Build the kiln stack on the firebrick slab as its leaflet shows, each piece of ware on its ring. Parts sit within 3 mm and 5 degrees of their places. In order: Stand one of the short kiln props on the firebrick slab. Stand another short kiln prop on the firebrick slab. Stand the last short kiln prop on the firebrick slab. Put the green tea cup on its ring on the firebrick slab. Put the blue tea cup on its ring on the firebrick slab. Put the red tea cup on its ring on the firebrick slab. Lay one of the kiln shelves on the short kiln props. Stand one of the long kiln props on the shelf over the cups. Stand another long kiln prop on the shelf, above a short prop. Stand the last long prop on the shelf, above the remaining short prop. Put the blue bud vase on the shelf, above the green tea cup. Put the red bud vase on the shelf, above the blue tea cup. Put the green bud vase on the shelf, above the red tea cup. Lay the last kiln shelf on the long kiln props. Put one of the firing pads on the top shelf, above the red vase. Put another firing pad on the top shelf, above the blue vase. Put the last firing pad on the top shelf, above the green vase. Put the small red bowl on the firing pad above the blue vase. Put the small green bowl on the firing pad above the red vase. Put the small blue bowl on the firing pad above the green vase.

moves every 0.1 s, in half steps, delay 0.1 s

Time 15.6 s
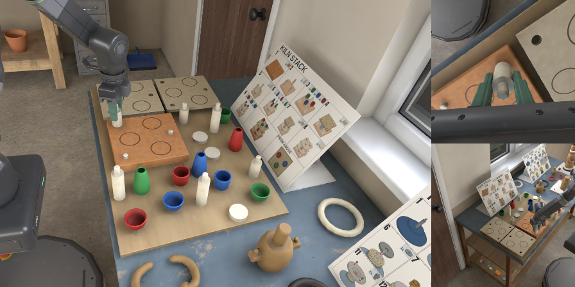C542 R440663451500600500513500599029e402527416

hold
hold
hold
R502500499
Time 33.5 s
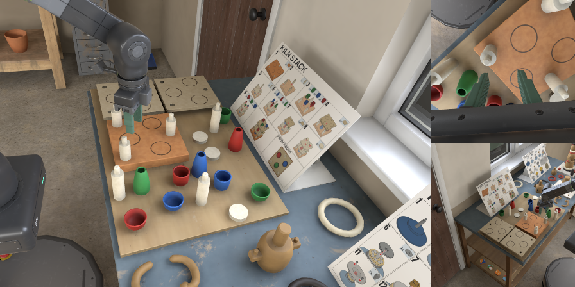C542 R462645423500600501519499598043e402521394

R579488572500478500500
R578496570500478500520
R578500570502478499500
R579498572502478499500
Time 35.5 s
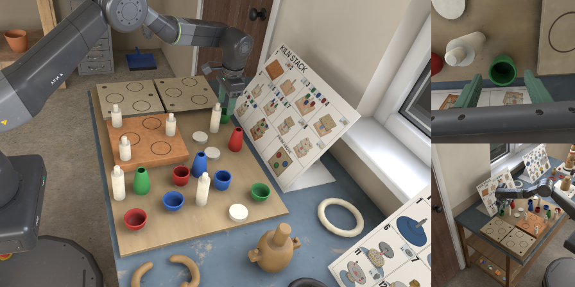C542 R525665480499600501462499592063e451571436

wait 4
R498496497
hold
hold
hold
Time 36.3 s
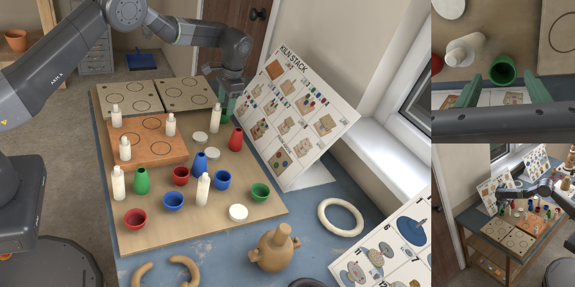C542 R525664480500600501462499592063e450571436

R498506497
R498516497
R499528498
R499534498
R499528498
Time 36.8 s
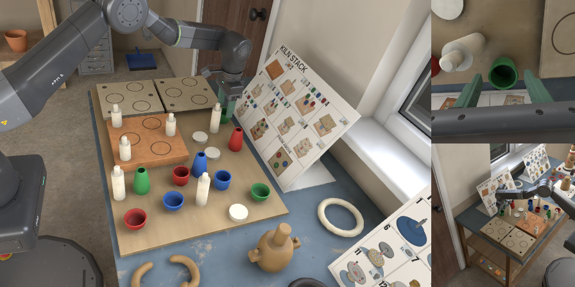C542 R525668479500600501462499592063e451572437

R499516498
R501504497499500498500
hold
R499498498500500500500
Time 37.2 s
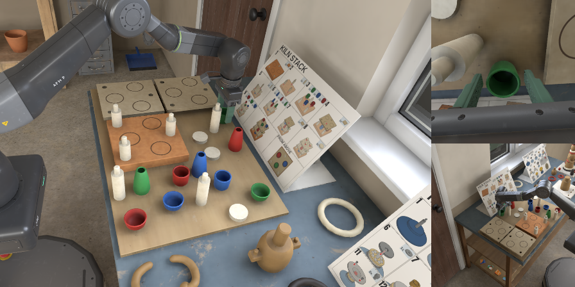C542 R525672479500600500462500592063e452574438

R499498498500500500478
hold
hold
hold
hold
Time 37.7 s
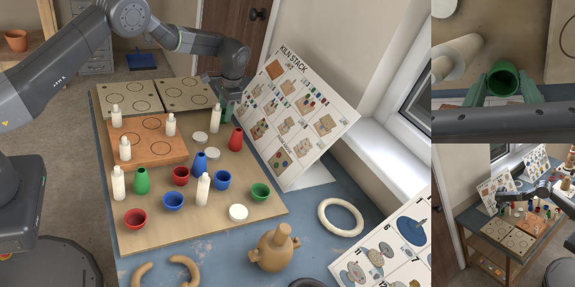C542 R525672479500600500462500592046e452574438

hold
R496496498500500500493
R496488498500500500504
R499472498
R501448497
R498426497
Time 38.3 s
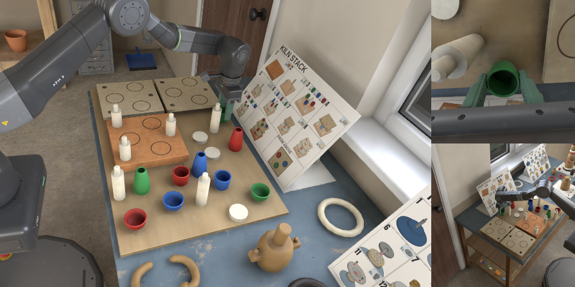C542 R525670479500600500462500592046e451573438

R496410498
R494402497
R482414492
R465434484
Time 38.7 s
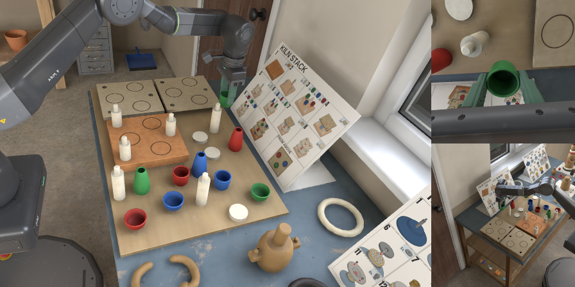C542 R525652479500600500462500592046e448565435

R439460476
R418482467
R408502462
R405516461
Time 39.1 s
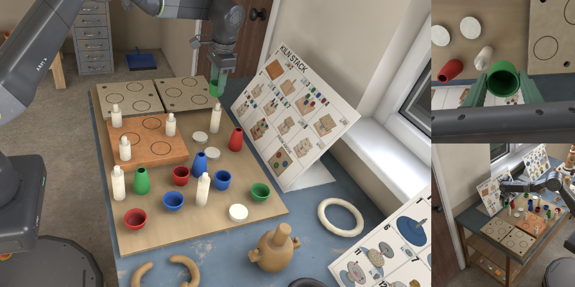C542 R513643475500600500462500592046e438551429

R405524461
R403526462
R405526461
R406528463501500502500
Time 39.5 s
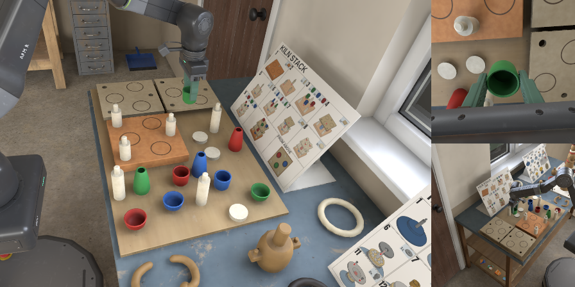C542 R492648467500600500462500592046e426540423

R411532464
R418538467
R435540473
R454538481
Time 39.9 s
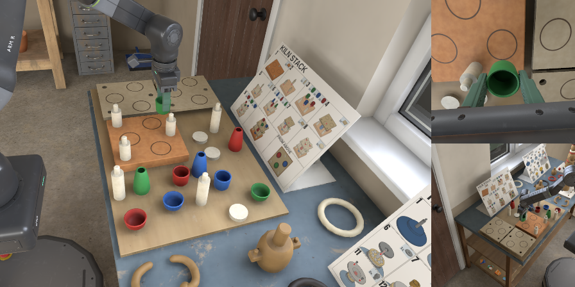C542 R473655459500600500462500592046e417533420

R475530489
R491522496
hold
R499502498
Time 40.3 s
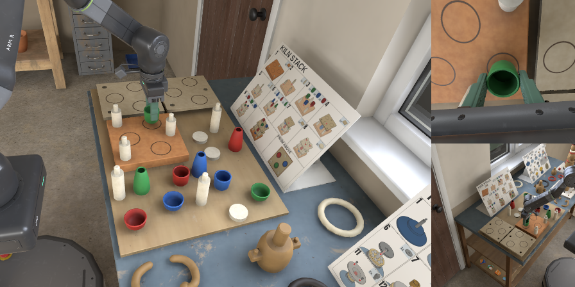C542 R466662457500600500462500592046e417534421

hold
hold
R500502496
R500508496
R499508498
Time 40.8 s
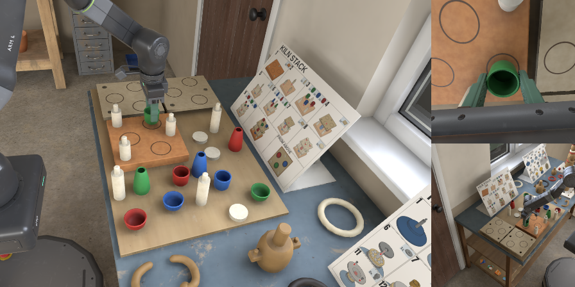C542 R466663457499600500462500592046e417534422

R500506500500500500514
R499502498
hold
hold
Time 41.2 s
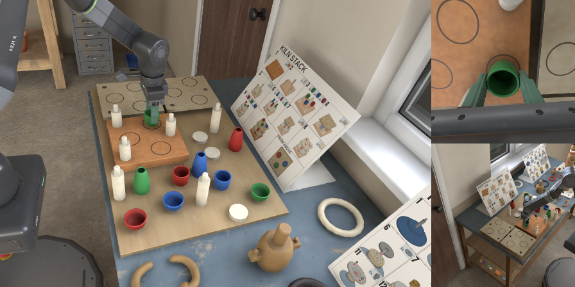C542 R466665457499600500462500592054e418535422

R499496498
R499488498
R499474498
R501452495
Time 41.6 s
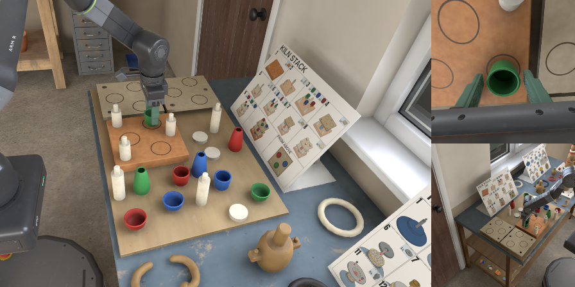C542 R466664457499600500462500592060e417535422

R509434488
R526432473
R544442456
R560462441
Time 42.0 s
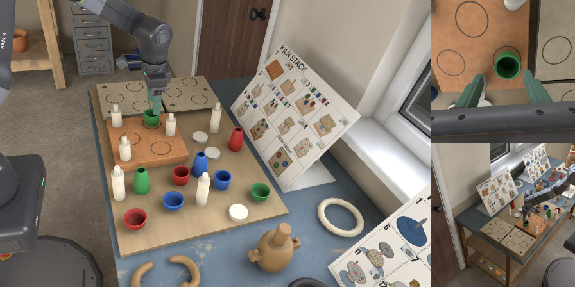C542 R469652454500600500462500592060e414530415

R572478432
R575492426
R576502425499500498503
R575506426
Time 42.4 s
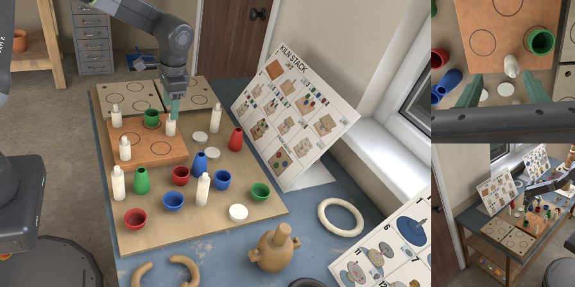C542 R484646440499600501462499592060e419530408

R576504428
R576504428
R575506426
R573512427
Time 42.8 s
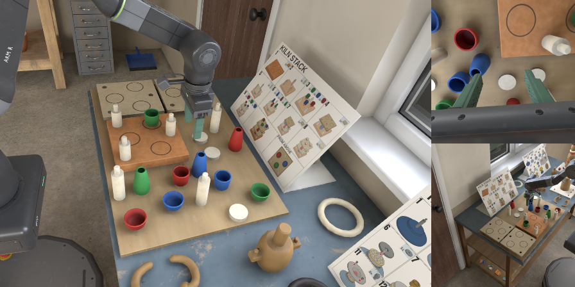C542 R501647424499600500462500592063e430533403

R572518430
R566532435
R557544443
R539552463
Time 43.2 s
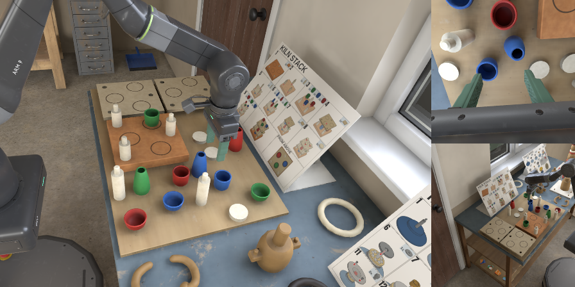C542 R517652409499600500462499592063e442540399

R520552479
R507540491
R501524497
R497510499
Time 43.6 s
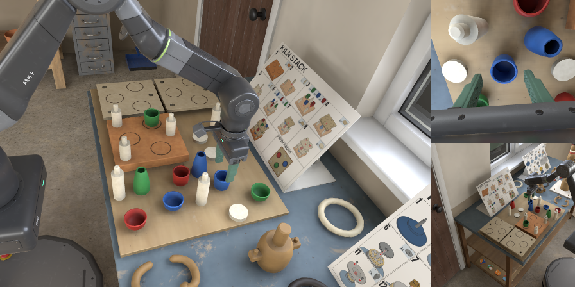C542 R523663403500600500462500592063e451546398

hold
hold
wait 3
R499498503
hold
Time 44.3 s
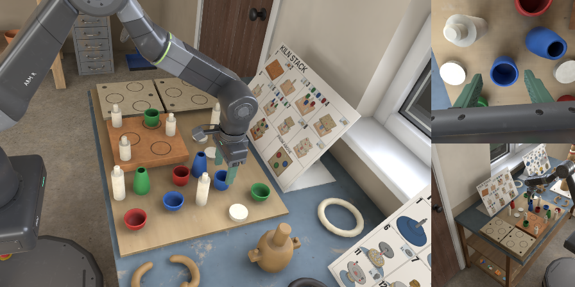C542 R523664403500600500462500592063e451547398

hold
hold
R497508499
R498518501
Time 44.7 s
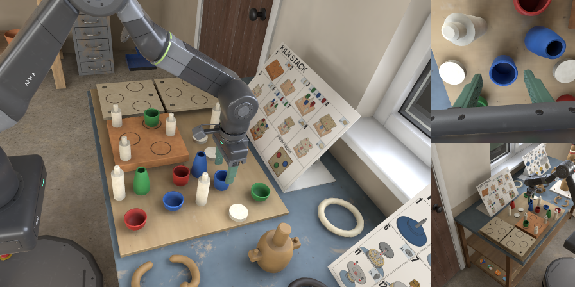C542 R523664404500600500462500592063e451547398

R498528501
R498532501
R499526498
R497516499
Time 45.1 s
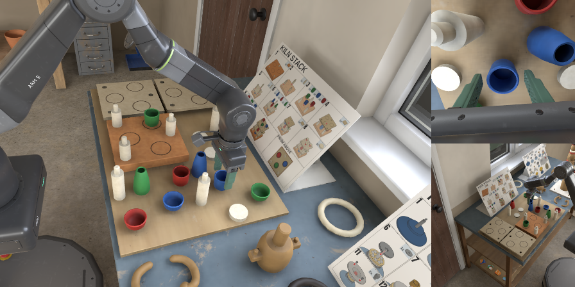C542 R523671404500600500462500592063e454550399

R497508499
hold
hold
R500498500500500500477
hold
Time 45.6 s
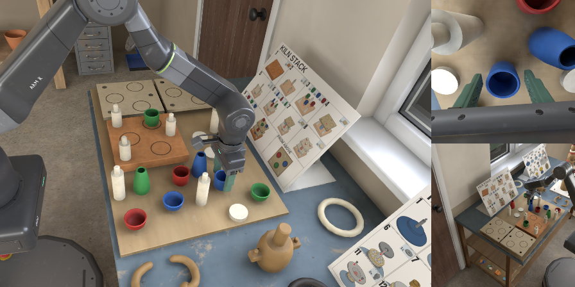C542 R523673404500600500462500592063e455551399

hold
R497498499
hold
hold
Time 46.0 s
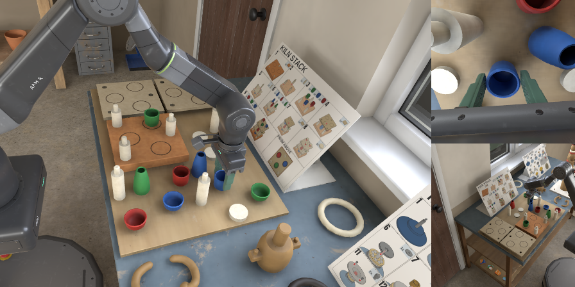C542 R523673404500600500462500592047e455551399

R497496499
R497486499500500500493
R500472500
R500448500
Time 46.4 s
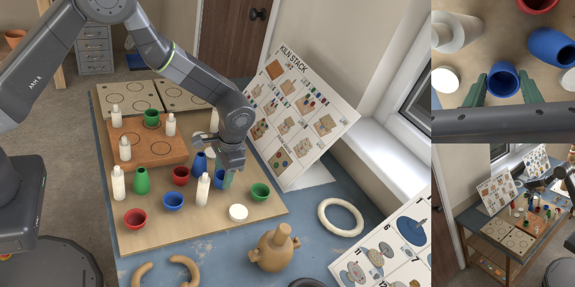C542 R523671404500600500462500592047e454550399

R496426500
R486414504
R472420512
R449438523
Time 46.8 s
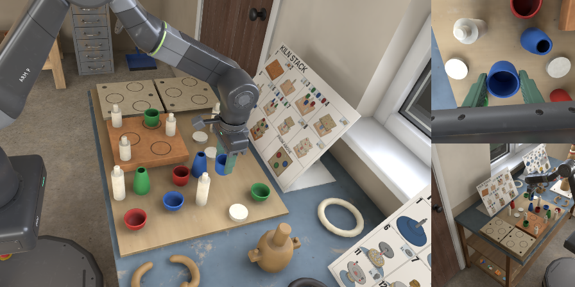C542 R521655404500600500462500592047e447543397

R425458535
R409482539
R403498543
R401508545
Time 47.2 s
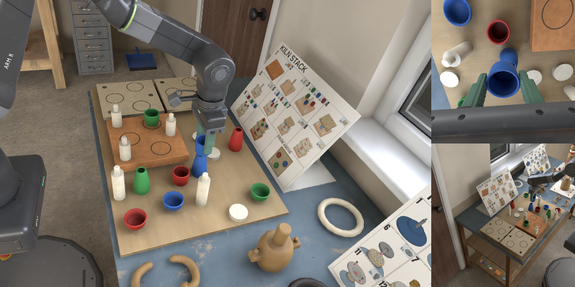C542 R505648412500600500462500592047e434534398

R400512543
R400514543
R401512545
R401512545
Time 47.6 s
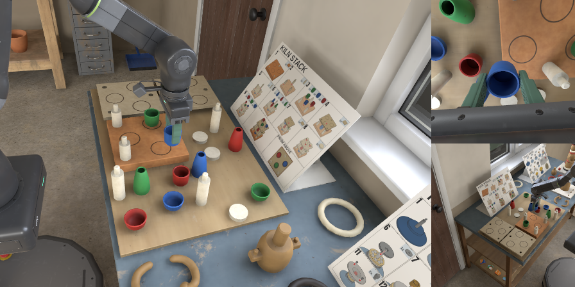C542 R483651422500600500462500592047e421528401

R402514542
R405520540
R411524538
R429530533
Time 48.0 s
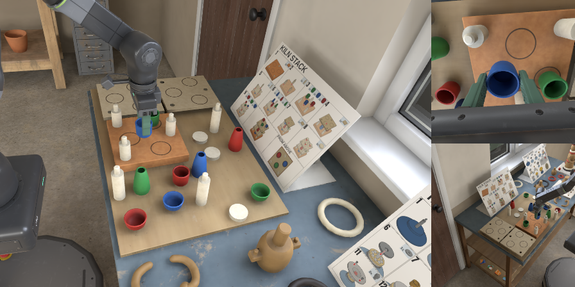C542 R462655432500600499462501592047e411525404

R450534522
R474532511
R490522503
R497510499
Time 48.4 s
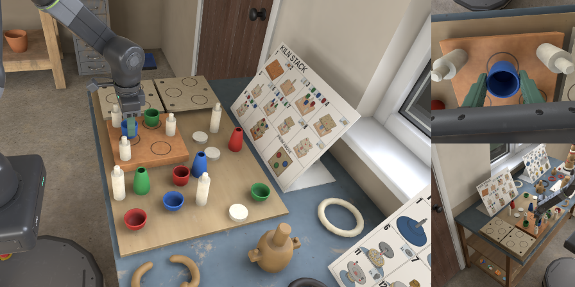C542 R453662436500600500462500592047e409526409

hold
hold
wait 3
R501500497
hold
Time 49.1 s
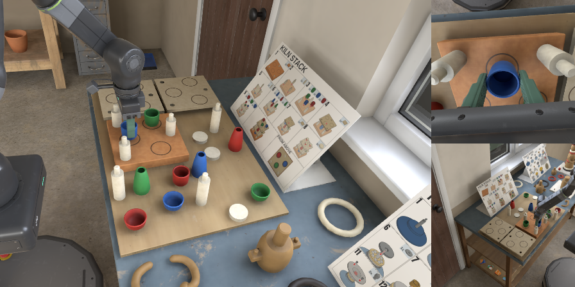C542 R453663436500600500462500592047e409527410

hold
hold
R499504498
R498510497502500499500
R498510497
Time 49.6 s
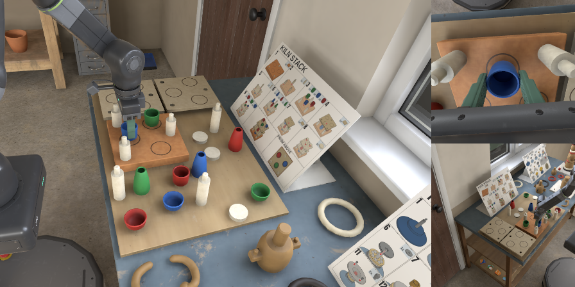C542 R453664436500600500462500592047e410527411

R499506498502500499514
hold
hold
hold
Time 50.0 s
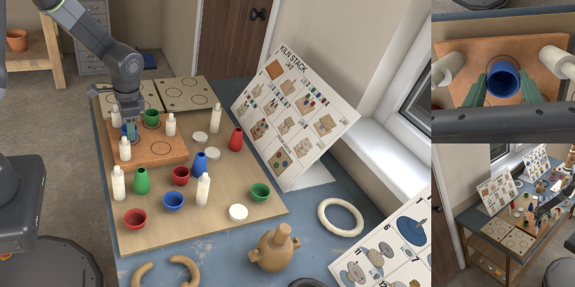C542 R453665436500600501462499592047e411527411

hold
hold
R499496498
R499488498
R501474497
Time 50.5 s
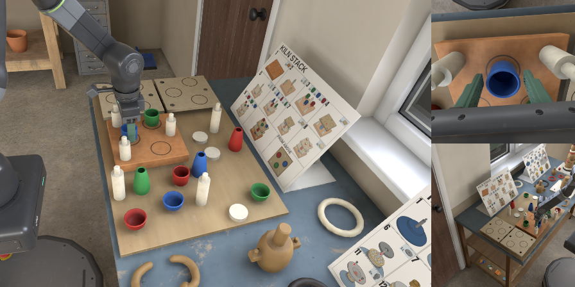C542 R453665436500600501462499592061e410527411

R506458494
R513450487
R532460472
R553480457498500501503
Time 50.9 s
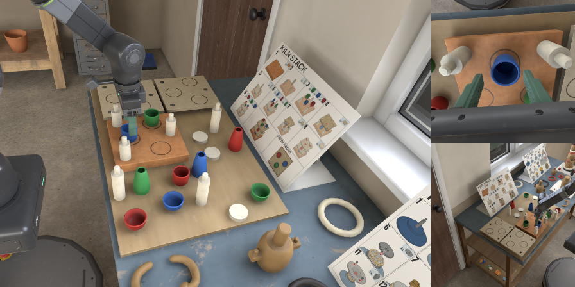C542 R454657434500600501462499592061e406524405

R571500444
R582512438
R584516434
R584516434
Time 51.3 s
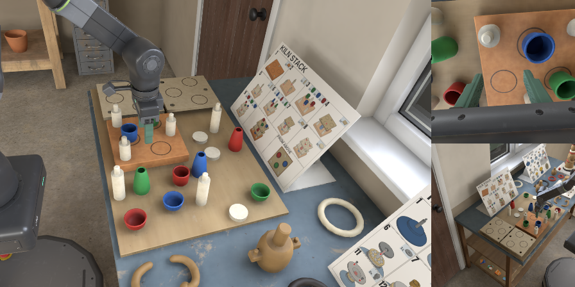C542 R469656423499600501462499592064e414526402

R581516436
R576516439
R563518449
R549522462
